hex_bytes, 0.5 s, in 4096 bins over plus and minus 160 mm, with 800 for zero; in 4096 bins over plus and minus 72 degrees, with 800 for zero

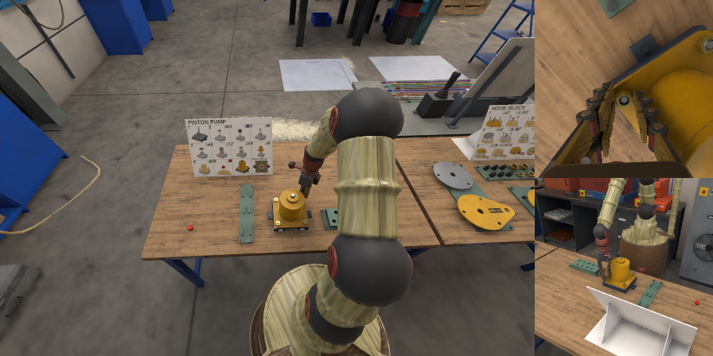R 162 828 530, -5 100 -5, -47 -7 -88, 25. Base. Camera 1737, 0 79 61, 100 0 0

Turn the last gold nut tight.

7FF7FB8037FC8031A5D05800800800
